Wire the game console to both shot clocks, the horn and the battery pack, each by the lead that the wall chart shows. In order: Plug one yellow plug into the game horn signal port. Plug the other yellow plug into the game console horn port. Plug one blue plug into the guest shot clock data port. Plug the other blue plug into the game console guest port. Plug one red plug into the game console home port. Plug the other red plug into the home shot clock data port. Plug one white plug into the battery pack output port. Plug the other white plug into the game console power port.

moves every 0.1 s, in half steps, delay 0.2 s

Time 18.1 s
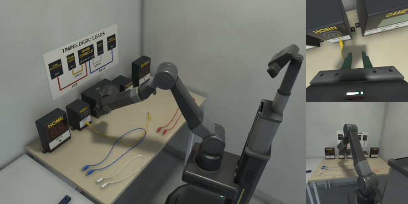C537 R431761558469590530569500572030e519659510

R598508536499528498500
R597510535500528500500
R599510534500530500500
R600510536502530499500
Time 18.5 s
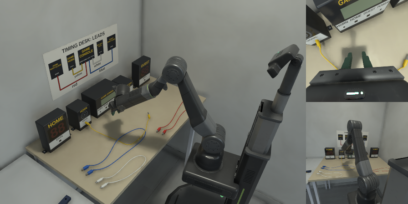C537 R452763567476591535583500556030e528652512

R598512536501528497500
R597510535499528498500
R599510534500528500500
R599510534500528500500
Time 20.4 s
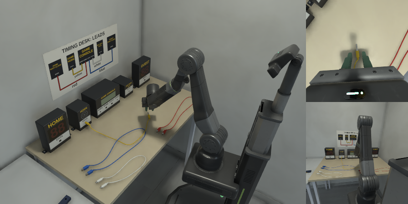C537 R502769585494591542599500514030e547645521

R500558500500496500500
R500552500500496500500
R502536499
R501520497
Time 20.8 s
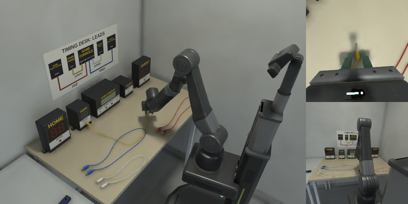C537 R502778585493591542599500516030e541648526

R501508497
hold
R502498499
R502498499500500500470
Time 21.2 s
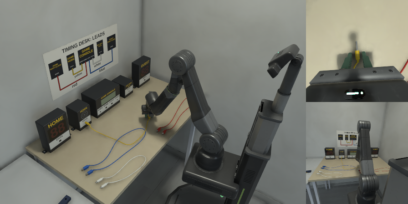C537 R502784585493591542599500517030e538651529

hold
hold
hold
hold
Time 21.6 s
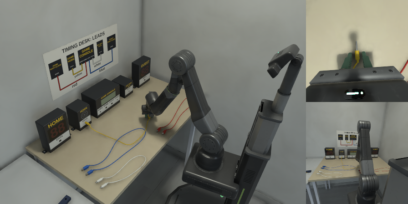C537 R502784585493591541599500517022e538651529

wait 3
R497468499500498500500
R488440497500494500500
R467432484500484500500
R442436477500474500500
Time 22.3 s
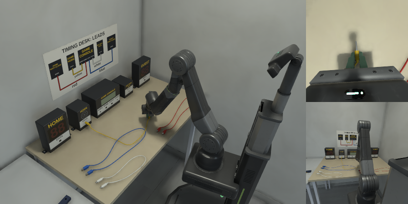C537 R501781585493591541598500518012e539650528

R423456472500468500500
R411478469500466500500
R405494466500464500500
R404502465500464500500
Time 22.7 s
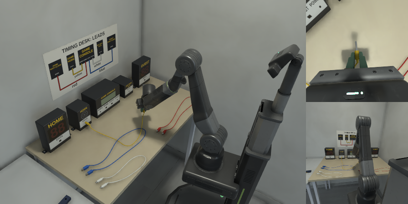C537 R490768581485591539594500535012e544646519

R405506466500464500500
R406508468501466502500
R406508473499466503500
R404510480498464501500
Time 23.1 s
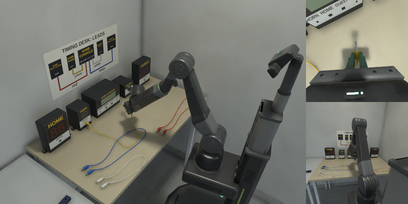C537 R469768573476591534581499559012e535649517

R408516494500466500500
R413522505501470502500
R431522516501482502500
R454518524
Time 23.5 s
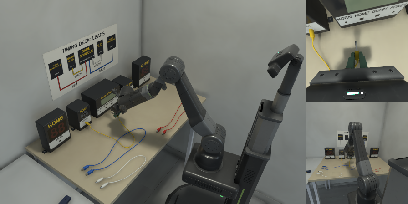C537 R448771569468591527563500578012e524656517

R477508517500498500500
hold
hold
hold
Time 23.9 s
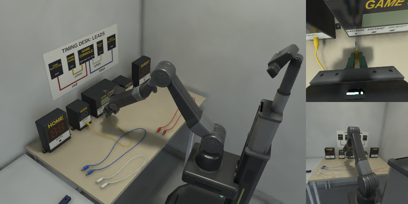C537 R436776573466591524556500583012e517663521

hold
hold
R499498503
R496498506
R494498507
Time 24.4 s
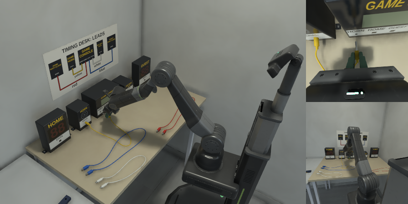C537 R436775573465591524556500583012e517663521

R494498507501500502500
R494498507
R492496508
R492496508
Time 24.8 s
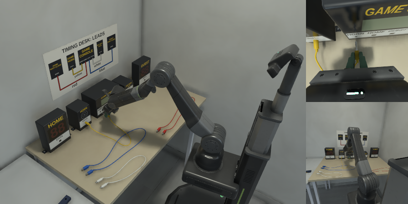C537 R434776574465591524556500583012e516664522

R494498507
R493500505
R492500506
R492498506
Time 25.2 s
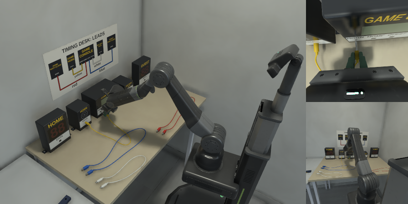C537 R433775576465590524556500583012e515665522

R494498507
R492496506
R492498506
R492498506
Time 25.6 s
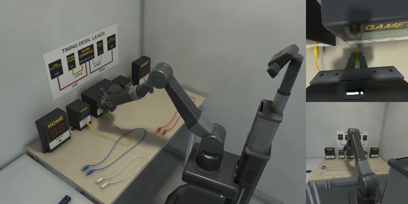C537 R431775577465591524556500583012e514667523

R492498506
R490498507
R489498509
R491498508
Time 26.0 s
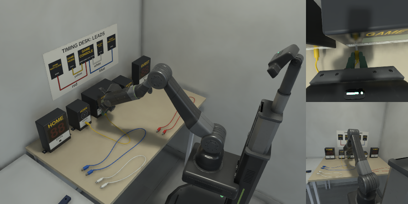C537 R429775579465591524556500583012e512668524

R489498509
R485498511
R483498512
R485498511
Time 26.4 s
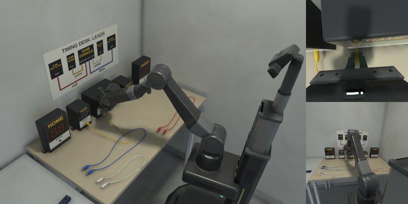C537 R427775580466591523556500583012e511669525

R487498510
R490498507
R490498507
hold
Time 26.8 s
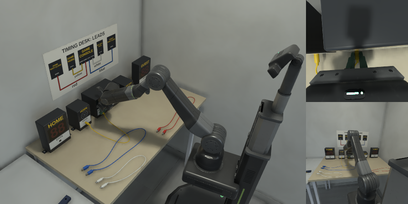C537 R426775581466591523556500583012e510671525

hold
R496498502
R504498498
R505498496
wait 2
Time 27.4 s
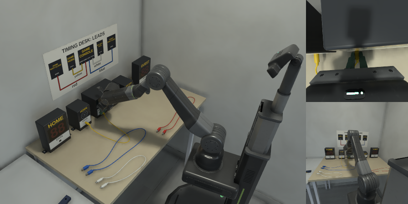C537 R426775581465591524556500583012e511671525

R504498498500500500514
hold
hold
hold
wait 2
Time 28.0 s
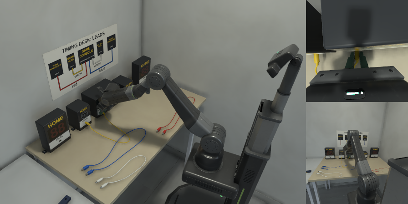C537 R426776581465590524556500583025e511670525

hold
hold
R511468489
R518442475
R517434447497490503500
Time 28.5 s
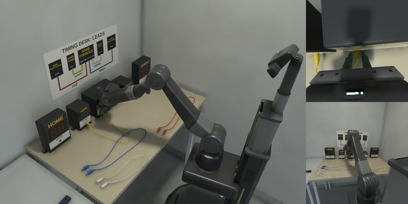C537 R426775580465591524556500583026e511670525

R510448422494480502492
R501466410493472503500
R496484408489466505500
R494496409487464505500
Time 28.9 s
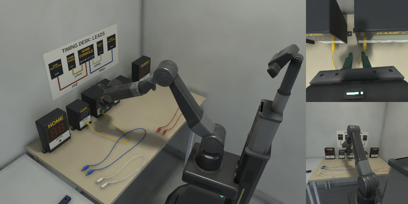C537 R429763570462590520550502587026e519661519

R494498409488464503500
R493500407488464503500
R493502407488464503500
R496504408487464501500
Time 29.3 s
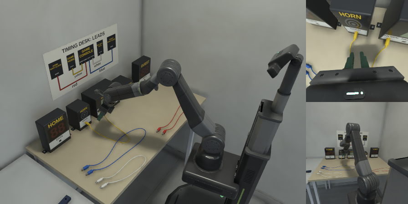C537 R427761547456590500522511597018e522657513

R496506410487464499500
R498506409487464499500
R498506409487464499500
R498506409487464499500
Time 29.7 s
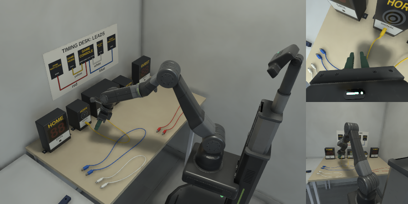C537 R426763527459589480496520598018e522657510

R498508409488464497500
R499506411488464497500
R499506411488464497500
R500504413489464494500
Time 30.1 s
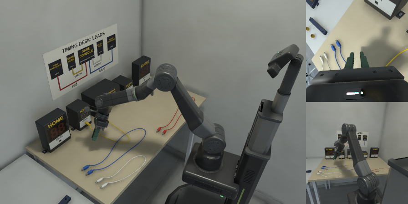C537 R426764507468587462470529591018e518659506

R502506412489464494500
R502506412489464494500
R502506412491466493500
R500506413493474494500
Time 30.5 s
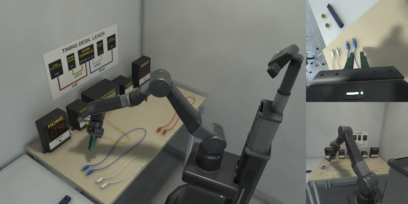C537 R426766488484584448448538577018e512664501

R499506422495484498500
R500502454
R501498487
R503498501500500500500
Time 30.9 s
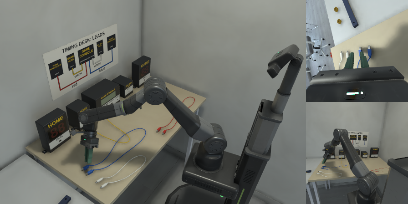C537 R425768470496582443438543565018e507669494

R503498501
R503502501
R503522503
R503544503
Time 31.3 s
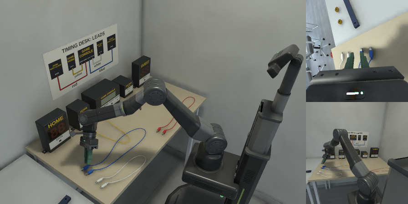C537 R425768469496582443438543565018e506669493

R502554504
R501552502
R503538501
R504520500500498500500
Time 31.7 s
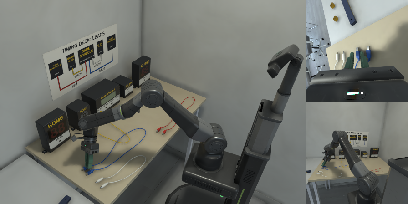C537 R425778470497582443438543565018e503673493

R504506500
R506504498500500500500
R508504494
R511504491
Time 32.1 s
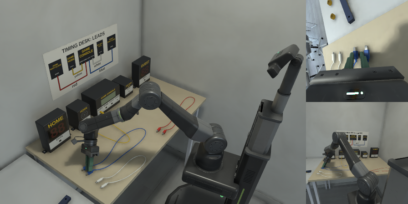C537 R425781470497582442437543565019e501676493

R511506491
R510508493500500500495
R507508497
hold
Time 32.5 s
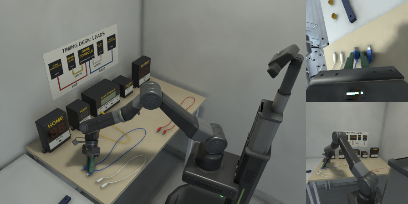C537 R427781468497581442437544565020e502675493

R502502499503500501497
hold
R502502499500500500500
R502502499503500501496
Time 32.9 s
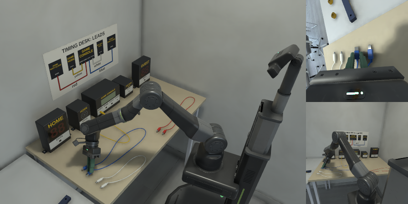C537 R427782468497582442437543565015e502675492

R504502498513500510509
R504502498522500521490
R506500498527500528500
R506500498529500527509
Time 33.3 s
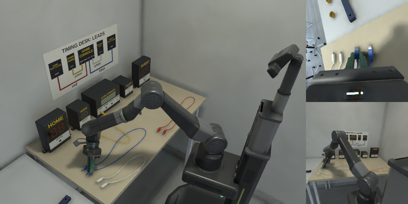C537 R428782468492585447435535567014e503673491

R504498498529500527500
R504498498528500525500
R504502498518500516500
R502506499
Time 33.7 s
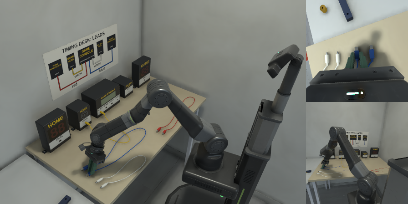C537 R428783467474590466431507572015e511666485

hold
hold
R503500501
R503500501500500500490
